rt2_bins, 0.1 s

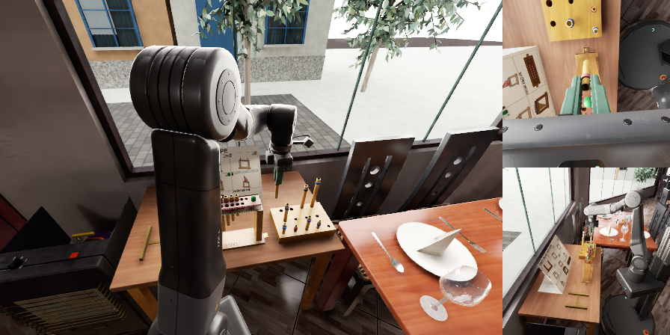R 326 -403 322, 0 -1 -100, -94 35 0, 11. Base. Camera -94 -46 766, 70 -41 -59, -51 -86 0

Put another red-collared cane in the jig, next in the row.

0 136 143 136 128 128 128 239 128 128 128
